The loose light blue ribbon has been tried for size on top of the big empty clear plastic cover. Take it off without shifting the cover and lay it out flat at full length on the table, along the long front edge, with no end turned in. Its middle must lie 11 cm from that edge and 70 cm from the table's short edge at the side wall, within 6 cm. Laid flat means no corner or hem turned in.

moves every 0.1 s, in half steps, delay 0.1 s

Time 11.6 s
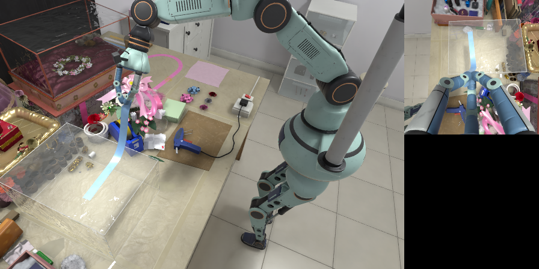C546 R454628414476583450439528574000t500493648i506502649m492505650e555566447

R501492494494498503500
R502486489491498504500
R501480482491500504500
R501470475488500505500
R502464469487498506500
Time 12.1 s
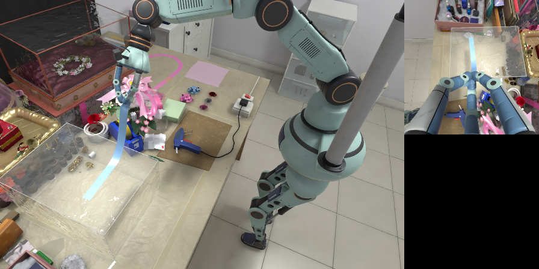C546 R454625411475579445438531572000t500493648i506502649m492505650e556564448

R503456460487498506500
R504448454488500505500
R504442446488500505500
R503434439487498506500
R504428435487498506500
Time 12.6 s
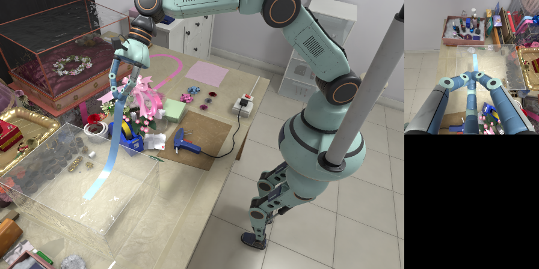C546 R455612399471571436436535568000t500493648i506502649m492505650e559561445

R506422431488500505500
R506424431490500506500
R505424429491500504500
R509430431492500502500
R513436431494500503500
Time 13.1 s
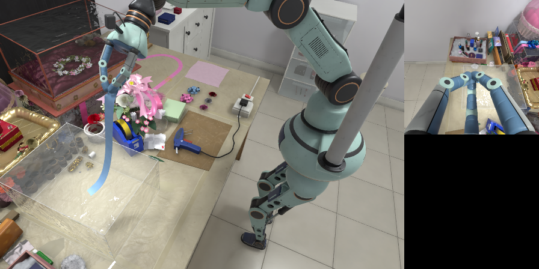C546 R456591380468563429434539564000t500493648i506502649m492505650e561559438

R519444432494500503500
R525452431
R527466435497500501500
R529478436
R532492435
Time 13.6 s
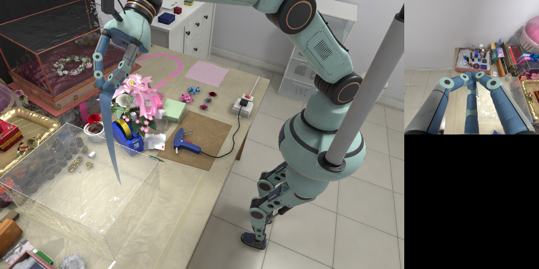C546 R461577362468559426433540562000t500493648i506502649m492505650e564558431

R531504437502500501500
R528520437503500499500
R524534435504500498500
R520548435506500497500
R518556434506500497500
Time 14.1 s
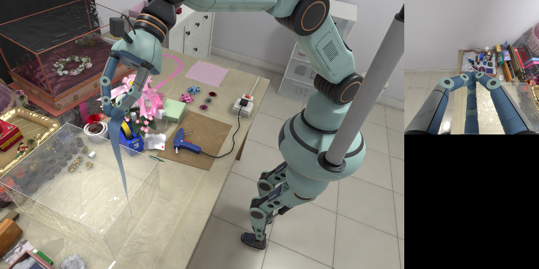C546 R469580344468561428433540563000t500493648i506502649m492505650e568556423

R513564435505500499500
R506570439505500499500
R498576445
R493576449503500499500
R493576454503500499500
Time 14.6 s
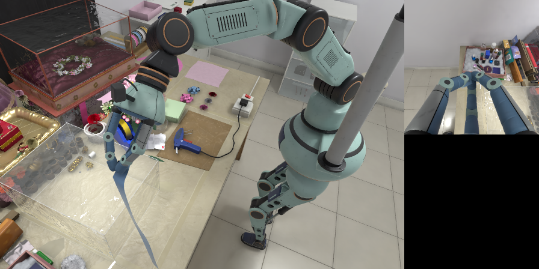C546 R471598327469565431434538565000t500493648i506502649m492505650e566563414

R493572461503500499500
R494566466
R495560474
R495548481
R496542486500500500500
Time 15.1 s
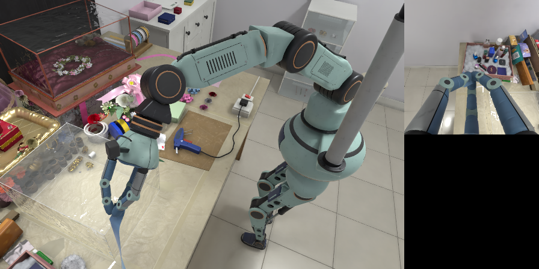C546 R470617317470567432434537566000t500493648i506502649m492505650e562573406

R498534492
R499526497
R500516500503500499500
R500510500
hold
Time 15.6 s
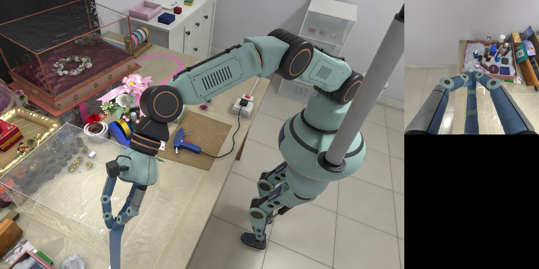C546 R469625315470568433434537566000t500493648i506502649m492505650e560577404

hold
R500500500
hold
hold
hold
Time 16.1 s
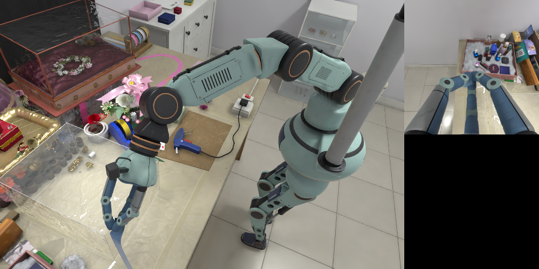C546 R469626315470568433434536566000t500493648i506502649m492505650e560577404

hold
hold
hold
hold
hold
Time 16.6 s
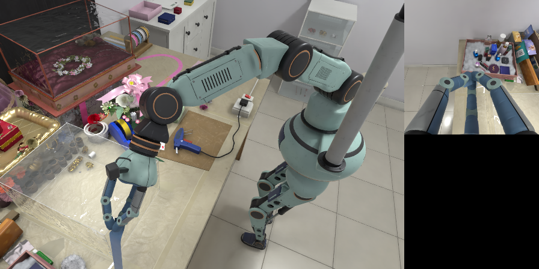C546 R469626315470568433434537566000t500493648i506502649m492505650e560577404

hold
hold
hold
hold
hold
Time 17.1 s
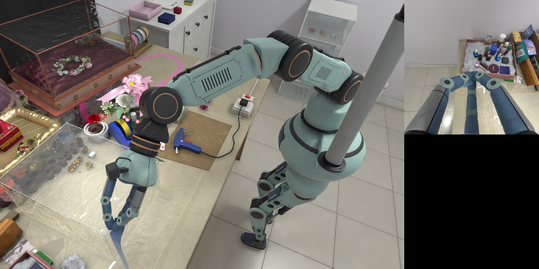C546 R469626315470568433434537566000t500493648i506502649m492505650e560577404

hold
hold
hold
hold
hold
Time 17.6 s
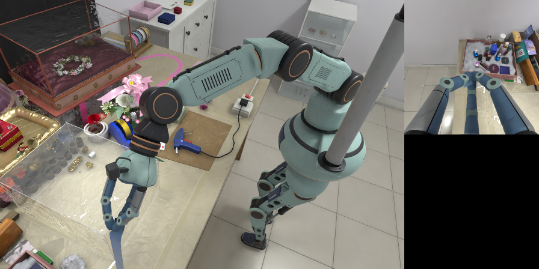C546 R469626315470568433434537566000t500493648i506502649m492505650e560577404

hold
hold
hold
hold
hold
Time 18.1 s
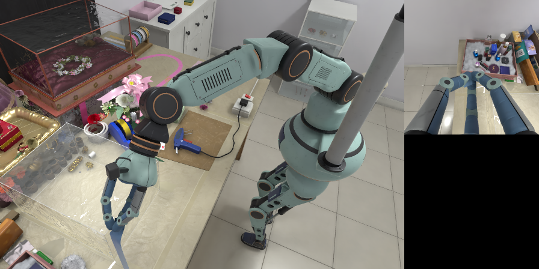C546 R469626315470568433434537566000t500493648i506502649m492505650e560577404

hold
hold
hold
hold
hold
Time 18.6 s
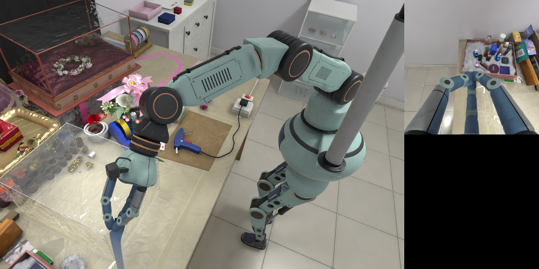C546 R469626315470568433434537566000t500493648i506502649m492505650e560577404

hold
hold
hold
hold
hold
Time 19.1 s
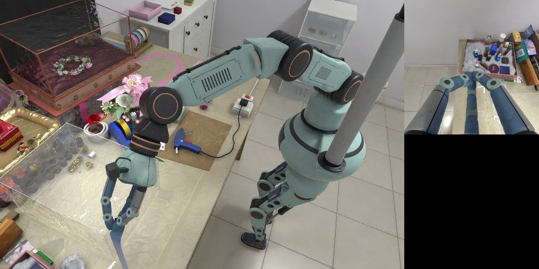C546 R469626315470568433434537566000t500493648i506502649m492505650e560577404

hold
hold
hold
hold
hold
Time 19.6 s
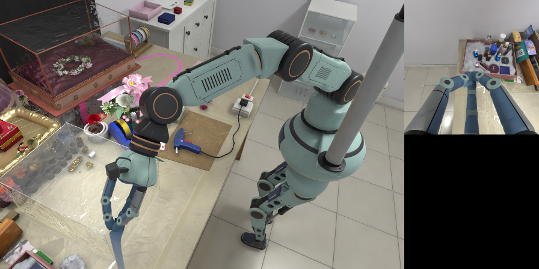C546 R469626315470568433434537566000t500493648i506502649m492505650e560577404

hold
hold
hold
hold
hold
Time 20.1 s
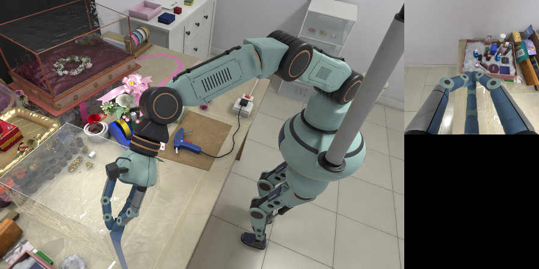C546 R469626315470568433434537566000t500493648i506502649m492505650e560577404

hold
hold
hold
hold
hold
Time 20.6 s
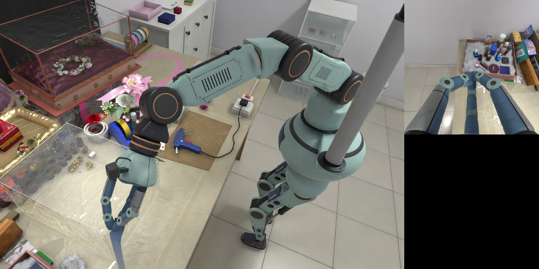C546 R469626315470568433434537566000t500493648i506502649m492505650e560577404

hold
hold
hold
hold
hold
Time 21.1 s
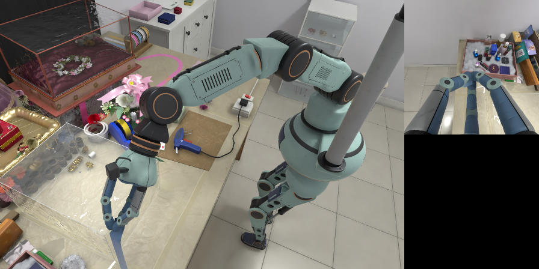C546 R469626315470568433434537566000t500493648i506502649m492505650e560577404

hold
hold
hold
hold
hold
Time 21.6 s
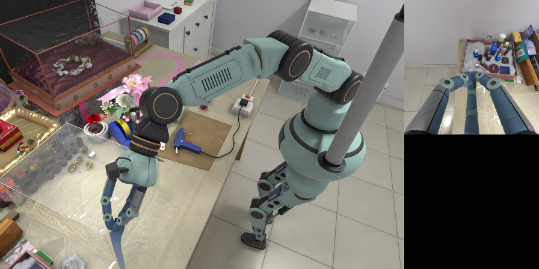C546 R469626315470568433434537566000t500493648i506502649m492505650e560577404

hold
hold
hold
hold
hold
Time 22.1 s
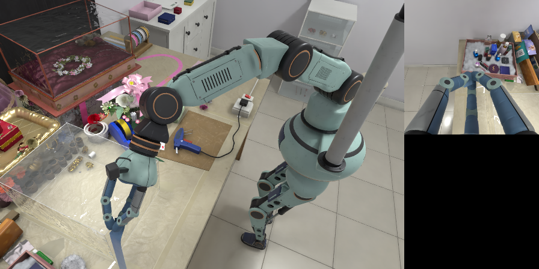C546 R469626315470568433434537566000t500493648i506502649m492505650e560577404

hold
hold
hold
hold
hold
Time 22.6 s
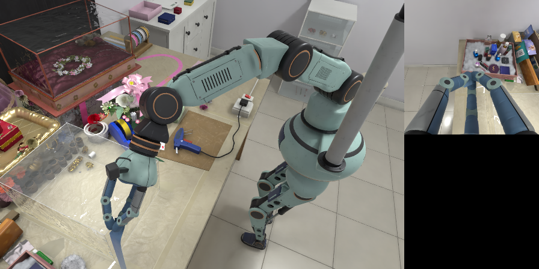C546 R469626315470568433434537566000t500493648i506502649m492505650e560577404

hold
hold
R501502505504500498500
R505504512
R510508522505500499500
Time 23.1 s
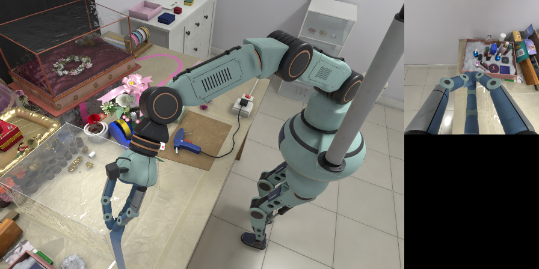C546 R469626315471569434435536566000t500493648i506502649m492505650e560577404

R515512534506500497500
R519518546509500496500
R522522553509500496500
R526524557512500495500
R527524560513500494500
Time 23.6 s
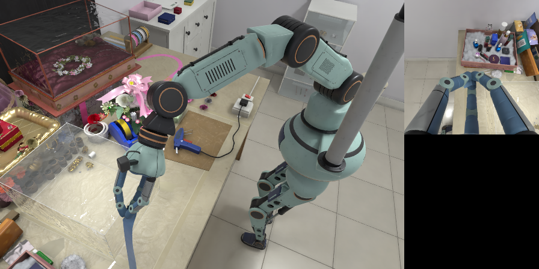C546 R473631325472573438436534569000t500493648i506502649m492505650e563569409

R528530563513500494500
R526534562513500494500
R527544560513500494500
R527554560514500492500
R526568562513500494500
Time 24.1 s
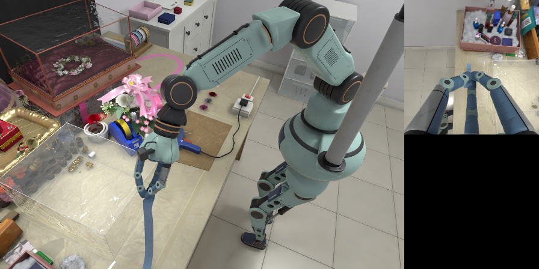C546 R481640342476581447437529572000t500493648i506502649m492505650e567560416

R526576562512500495500
R528582563512500495500
R528584563510500494500
R528584563508500495500
R526584562506500497500
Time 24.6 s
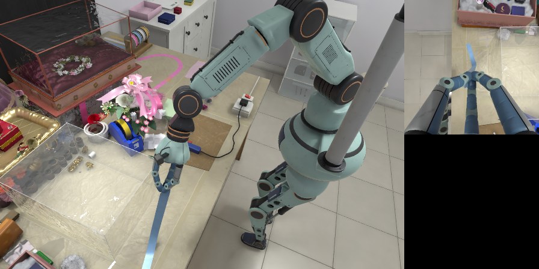C546 R489661359480587455439524575000t500493648i506502649m492505650e566559421

R528586563506500497500
R528586563505500499500
R530586564
R530586564
R528586563
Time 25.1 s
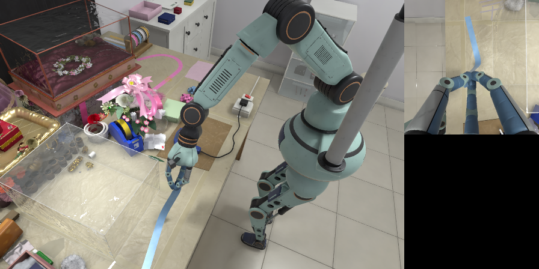C546 R497684377482589459439522576000t500493648i506502649m492505650e561563425

R528586563
R526580562
R527576560
R525568556
R522560553
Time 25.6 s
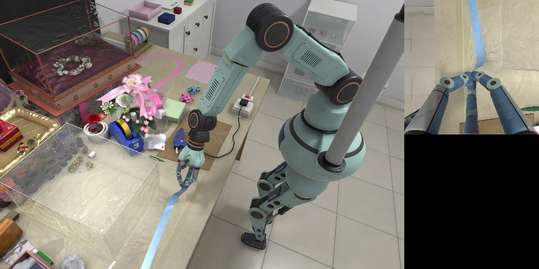C546 R504707394482590460439522576000t500493648i506502649m492505650e552573431

R521548547
R518536543
R515526537
R512516526
R509508517
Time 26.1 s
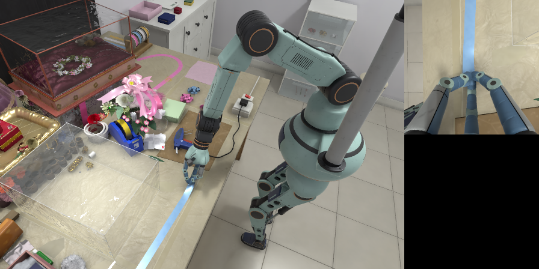C546 R510719406482590460439522576000t500493648i506502649m492505650e547580438

R504504509
hold
hold
R500500500
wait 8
R501494505t500513493i482491488m519489488
R504486509t500496498i499500496m502498495
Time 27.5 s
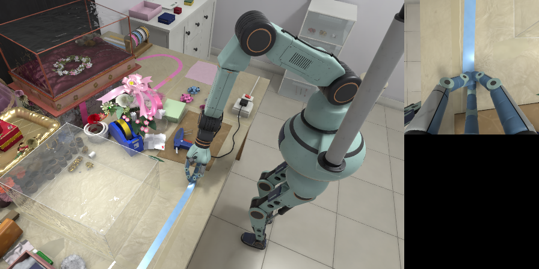C546 R511720409482590460439522576000t500493648i506502649m492505650e547581440

R507482511t500476500i522514499m480511498
R508482510t500465499i533520498m469518497
R509478508t500472499i531519499m470517499
R512470507t500483499i518511499m483510499
R519454507
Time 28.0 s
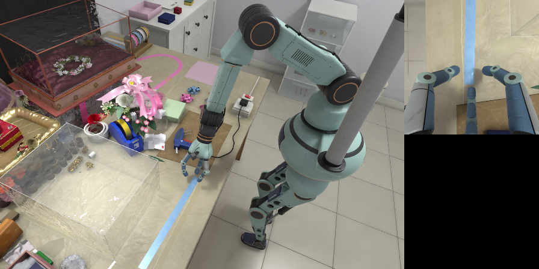C546 R513715411482590460439522576059t500462647i532518647m468519647e549576442

R525440505i502501500
R529428506
R534422506
R532430505
R526442504
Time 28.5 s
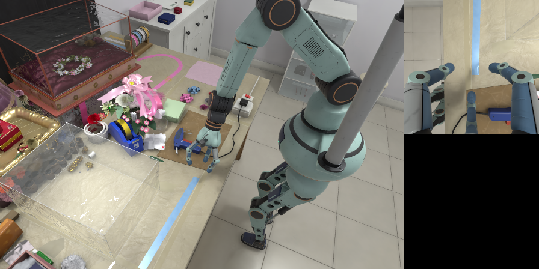C546 R520698413481590460439522577074t500455647i539522647m461522647e560560444

R519460504
R512474503
R506486501
hold
hold
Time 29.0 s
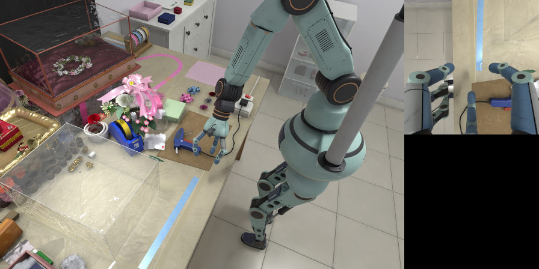C546 R524688414482590460439522576074t500455647i539522647m461522647e569551445

hold
hold
hold
hold
hold
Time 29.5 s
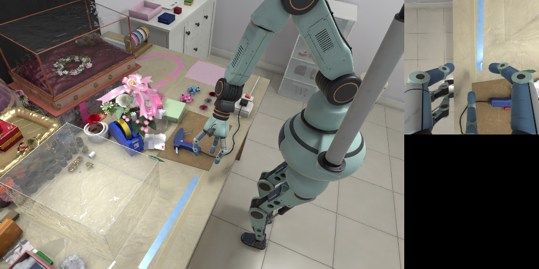C546 R524688414482590460439522576074t500455647i539522647m461522647e569551445

hold
hold
hold
hold
hold
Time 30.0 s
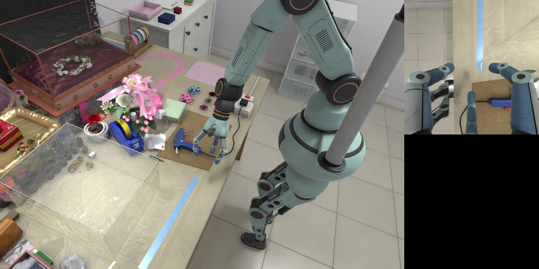C546 R524688414482590460439522576074t500455647i539522647m461522647e569551445

done
